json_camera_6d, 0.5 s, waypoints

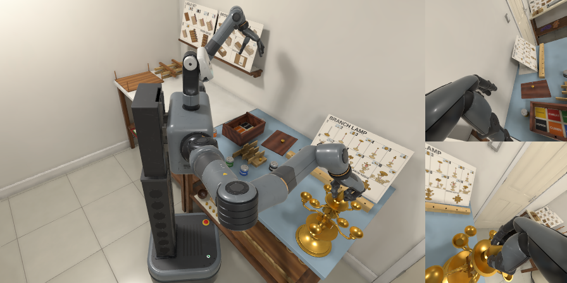R 449 188 842, -5 77 64, 100 9 -2, 19, tips 17 29 124, 25 65 124, 6 64 124, -14 42 56. L 218 -506 1375, -4 77 63, -99 -11 6, 96, tips 17 13 122, 29 -106 123, 6 -107 125, -18 -107 121. Base. Camera 966, 5 -77 -63
{"right": {"position": [0.449, 0.188, 0.842], "rotation": [0.071, -0.638, 0.767, 0.996, 0.086, -0.021], "gripper": 0.019, "thumb": [0.017, 0.029, 0.124], "index": [0.025, 0.065, 0.124], "middle": [0.006, 0.064, 0.124], "ring": [-0.014, 0.042, 0.056]}, "left": {"position": [0.218, -0.506, 1.375], "rotation": [-0.113, 0.626, -0.772, -0.993, -0.105, 0.061], "gripper": 0.096, "thumb": [0.017, 0.013, 0.122], "index": [0.029, -0.106, 0.123], "middle": [0.006, -0.107, 0.125], "ring": [-0.018, -0.107, 0.121]}, "base": [0.000, 0.000, 0.000]}

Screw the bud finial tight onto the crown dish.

{"right": {"position": [0.450, 0.190, 0.841], "rotation": [0.895, -0.252, 0.368, 0.444, 0.586, -0.678], "gripper": 0.005, "thumb": [0.018, 0.041, 0.120], "index": [0.025, 0.059, 0.123], "middle": [0.006, 0.061, 0.123], "ring": [-0.013, 0.041, 0.057]}, "left": {"position": [0.220, -0.506, 1.374], "rotation": [-0.113, 0.625, -0.772, -0.993, -0.102, 0.063], "gripper": 0.096, "thumb": [0.017, 0.013, 0.122], "index": [0.029, -0.106, 0.123], "middle": [0.006, -0.107, 0.125], "ring": [-0.018, -0.107, 0.121]}, "base": [0.000, 0.000, -0.001]}
